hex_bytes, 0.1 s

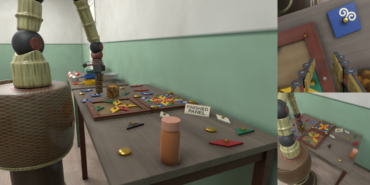R -261 284 1266, 1 100 -1, -14 1 99, 36. Base. Camera 371, 0 23 97, 100 0 0

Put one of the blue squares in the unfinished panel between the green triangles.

8E68B1830800802722B99800800800
